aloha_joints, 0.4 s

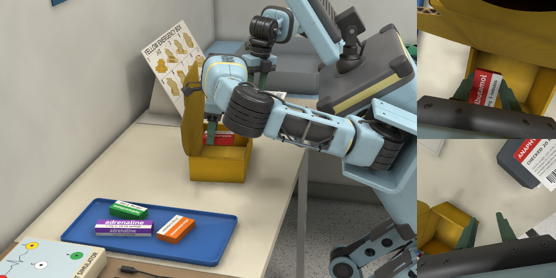R joints 153 58 -96 125 -71 89 -68, 422 -229 995, 14 9 -99, -69 -71 -16, 40. L joints 146 23 -97 99 -77 87 -103, 513 67 973, 15 0 -99, 3 -100 0, 49. Torso joints 319. Base. Camera 224 1590 1690, 17 -89 -42, -98 -17 -4
[2.542, 0.401, -1.687, 1.728, -1.350, 1.523, -1.804, 0.45, 2.667, 1.014, -1.667, 2.186, -1.236, 1.558, -1.186, 0.36, 0.319, 0.000, 0.000, 0.000]

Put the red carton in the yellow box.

[2.509, 0.078, -1.670, 1.436, -1.349, 1.516, -1.790, 0.42, 2.669, 1.014, -1.666, 2.186, -1.235, 1.559, -1.186, 0.36, 0.318, 0.000, 0.000, 0.000]
